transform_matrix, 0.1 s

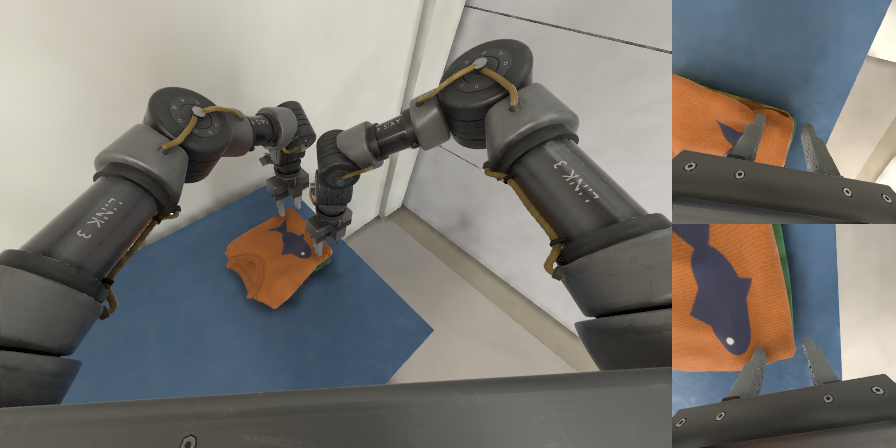R 485 3 877, -7 10 -99, 60 -79 -12, 47. L 627 111 876, -8 10 -99, 60 -79 -13, 46. Base. Head -3 53. Camera 125 -4 1447, 61 -3 -80, -5 -100 0
right matrix: 0.793 0.605 -0.073 0.485 0.609 -0.787 0.097 0.003 0.001 -0.121 -0.993 0.877; gripper: 0.047
left matrix: 0.797 0.599 -0.075 0.627 0.604 -0.791 0.102 0.111 0.001 -0.126 -0.992 0.876; gripper: 0.046
base: 0.000 0.000 0.000
head: -0.051 0.919

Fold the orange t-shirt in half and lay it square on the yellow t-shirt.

right matrix: 0.793 0.607 -0.050 0.489 0.609 -0.791 0.062 -0.003 -0.002 -0.079 -0.997 0.886; gripper: 0.049
left matrix: 0.797 0.601 -0.051 0.631 0.603 -0.795 0.066 0.106 0.000 -0.083 -0.997 0.885; gripper: 0.048
